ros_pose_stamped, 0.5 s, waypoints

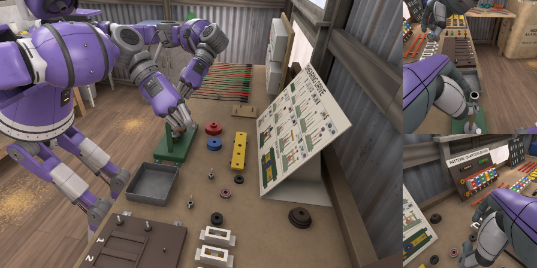R 584 -229 239, 50 26 -82, 46 -89 0, 25, tips 16 19 106, 16 74 108, 6 44 74, -10 40 66. L 481 -43 204, -57 -8 -82, -15 99 1, 4, tips 15 -33 124, 16 -59 125, 7 -45 62, -10 -43 56. Base. Camera 694 -679 529, -16 80 -58, 98 19 0
right_pose: {position: {x: 0.5843, y: -0.2290, z: 0.2387}, orientation: {x: -0.927, y: -0.228, z: -0.289, w: 0.070}}
right_gripper: {position: 0.0247}
right_thumb: {thumb_x: 0.0164, thumb_y: 0.0192, thumb_z: 0.1064}
right_index: {index_x: 0.0163, index_y: 0.0742, index_z: 0.1078}
right_middle: {middle_x: 0.0061, middle_y: 0.0437, middle_z: 0.0740}
right_ring: {ring_x: -0.0101, ring_y: 0.0402, ring_z: 0.0656}
left_pose: {position: {x: 0.4808, y: -0.0434, z: 0.2039}, orientation: {x: 0.074, y: -0.950, z: 0.020, w: 0.303}}
left_gripper: {position: 0.0036}
left_thumb: {thumb_x: 0.0155, thumb_y: -0.0333, thumb_z: 0.1241}
left_index: {index_x: 0.0160, index_y: -0.0587, index_z: 0.1252}
left_middle: {middle_x: 0.0066, middle_y: -0.0451, middle_z: 0.0622}
left_ring: {ring_x: -0.0100, ring_y: -0.0426, ring_z: 0.0557}
base: {forward: 0.0000, left: 0.0000, turn_left: 0.000}

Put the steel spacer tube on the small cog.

right_pose: {position: {x: 0.5846, y: -0.2287, z: 0.2388}, orientation: {x: -0.927, y: -0.228, z: -0.289, w: 0.070}}
right_gripper: {position: 0.0250}
right_index: {index_x: 0.0165, index_y: 0.0734, index_z: 0.1077}
right_middle: {middle_x: 0.0063, middle_y: 0.0436, middle_z: 0.0742}
right_ring: {ring_x: -0.0101, ring_y: 0.0402, ring_z: 0.0657}
left_pose: {position: {x: 0.4806, y: -0.0436, z: 0.1337}, orientation: {x: 0.074, y: -0.950, z: 0.020, w: 0.304}}
left_gripper: {position: 0.0000}
left_thumb: {thumb_x: 0.0160, thumb_y: -0.0435, thumb_z: 0.1211}
left_index: {index_x: 0.0176, index_y: -0.0485, index_z: 0.1219}
left_middle: {middle_x: 0.0066, middle_y: -0.0451, middle_z: 0.0621}
left_ring: {ring_x: -0.0099, ring_y: -0.0427, ring_z: 0.0556}
base: {forward: 0.0000, left: -0.0002, turn_left: 0.000}
